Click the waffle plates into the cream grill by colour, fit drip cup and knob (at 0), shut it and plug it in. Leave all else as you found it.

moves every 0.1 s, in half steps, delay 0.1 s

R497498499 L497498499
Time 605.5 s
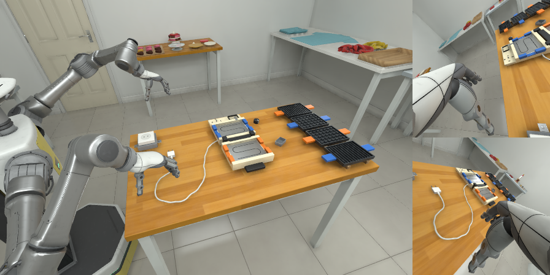C537 R454622360500600500577500564103t509490633i525612635m507613635r489613631e394625286 L430612496500600500423500436104t509510633i525388635m506387635r489387631e333575520

B500502498
B501507491
B503514481
L495498503 B504522472
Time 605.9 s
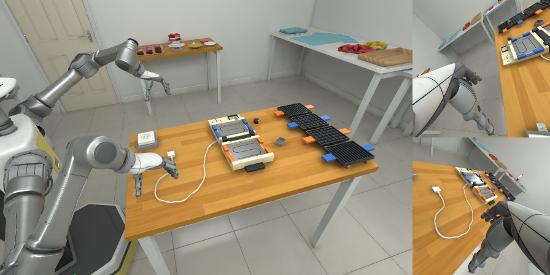C537 R452622358500600500578500563103t509490633i525612635m507613635r489613631e392625286 L431612495500600500422500437104t509510633i525388635m506387635r489387631e334575521

B506529464
R495496503 B507535455
B509541447
B510547440
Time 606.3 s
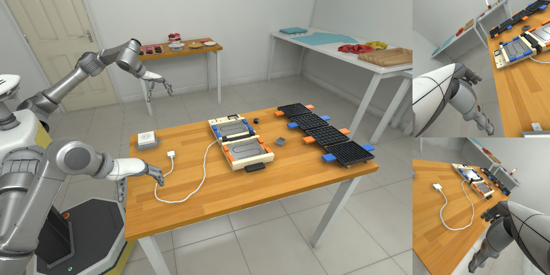C537 R440622352500600500585500553103t509490633i525612635m507613635r489613631e375625287 L434612490500600500415500447104t509510633i525388635m506387635r489387631e340575526

B511552433
B512556428
B514559423
B515561420
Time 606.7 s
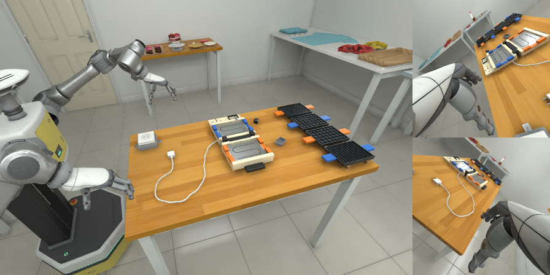C537 R417622344500600500593500536103t509490633i525612635m507613635r489613631e342625293 L439612480500600500407500464104t509510633i525388635m506387635r489387631e354575534

B516563417
B515565416
B515566415
B515564417
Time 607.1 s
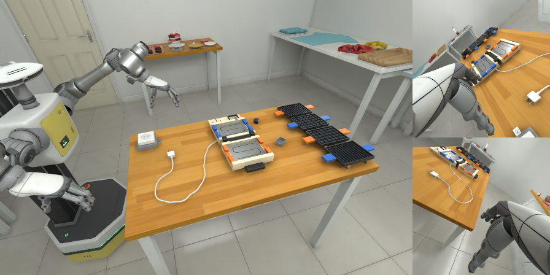C537 R392622340500600500599500515103t509490633i525612635m507613635r489613631e303625308 L443612469500600500401500485104t509510633i525388635m506387635r489387631e373575539

B516563418
B515561421
B513558425
B512554430
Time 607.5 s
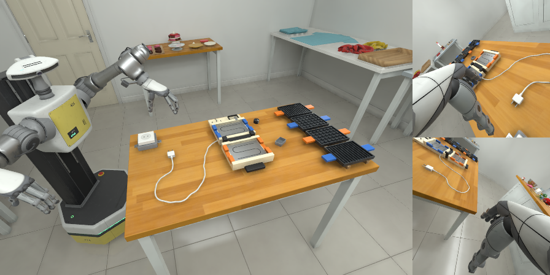C537 R364622343500600500600500491103t509490633i525612635m507613635r489613631e270625333 L443612456500600500400500509104t509510633i525388635m506387635r489387631e392575541

B511549436
B510544443
B508539450
B506532458
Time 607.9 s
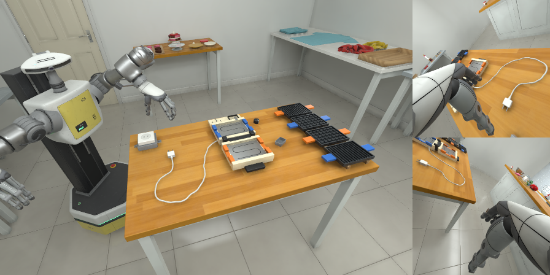C537 R342622350500600500596500472103t509490633i525612635m507613635r489613631e247625358 L441612445500600500404500528104t509510633i525388635m506387635r489387631e407575538

B505526467
B504519476
B502512485
hold
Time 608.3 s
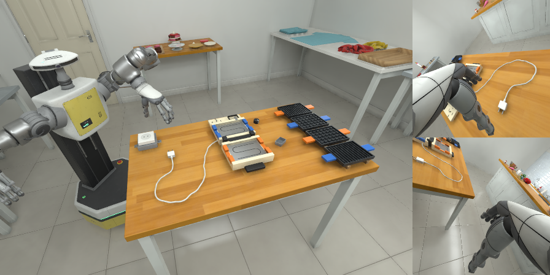C537 R330622355500600500592500462103t509490633i525612635m507613635r489613631e238625373 L440612439500600500408500538104t509510633i525388635m506387635r489387631e415575536

B501502498
B502505498
B504510496
B505514494
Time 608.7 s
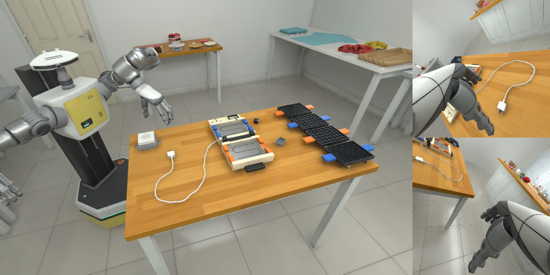C537 R329622356500600501592500461103t509490633i525612635m507613635r489613631e237625375 L440612439500600501408500539104t509510633i525388635m506387635r489387631e417575536

B507518492
B509522490
B510525488
B511528487
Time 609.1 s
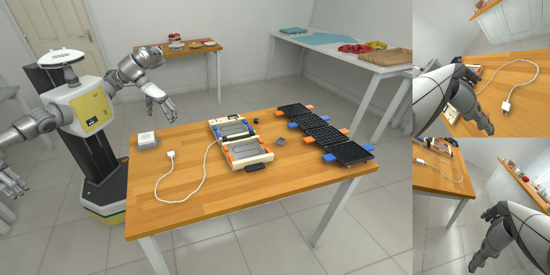C537 R332622362500600500591500459103t509490633i525612635m507613635r489613631e239625382 L444612442500600500409500541104t509510633i525388635m506387635r489387631e423575539

B513532485
B514536483
B516540482
B517543481
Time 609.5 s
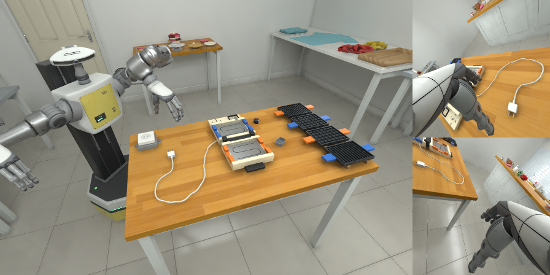C537 R334622369500600500589500455103t509490633i525612635m507613635r489613631e243625394 L450612445500600500411500545104t509510633i525388635m506387635r489387631e434575543

B518546479
B519549477
B521551476
B522554475
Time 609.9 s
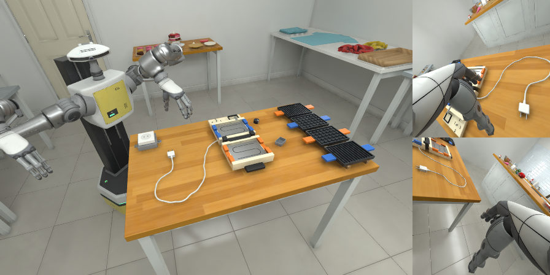C537 R340622382500600500586500450103t509490633i525612635m507613635r489613631e250625412 L460612450500600500414500550104t509510633i525388635m506387635r489387631e449575549

B523557474
B524559473
B525561472
B526563471
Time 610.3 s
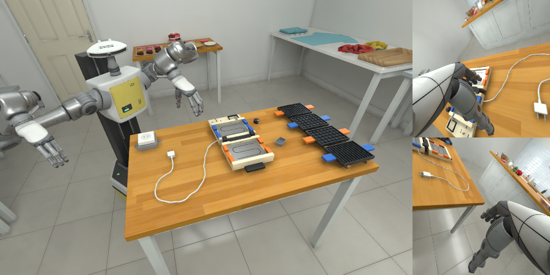C537 R347622396500600500582500443103t509490633i525612635m507613635r489613631e261625433 L472612455500600500418500557104t509510633i525388635m506387635r489387631e469575555

B527565470
B528567469
B528569468
B529570467
